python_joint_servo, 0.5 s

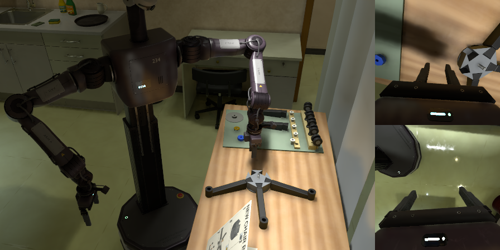R joints 71 79 -122 108 -41 -17 -128, 288 -382 1, 0 0 -100, 87 -50 0, 110. L joints 82 76 -113 105 -60 -10 3, 380 383 85, 1 0 -100, 91 -41 1, 39. Torso joints 829. Base. Camera 1361 -419 1127, -74 35 -58, 45 89 -4
right.servo_j([1.236, 1.370, -2.138, 1.880, -0.712, -0.304, -2.229])
right.gripper.move(0.110)
left.servo_j([1.438, 1.319, -1.973, 1.834, -1.055, -0.173, 0.055])
left.gripper.move(0.039)
torso.move(0.829)
base.move(0.000, 0.000, 0.000)

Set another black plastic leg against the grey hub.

right.servo_j([1.237, 1.369, -2.138, 1.879, -0.713, -0.303, -2.228])
left.servo_j([1.400, 1.630, -1.968, 1.797, -1.002, -0.114, -0.425])
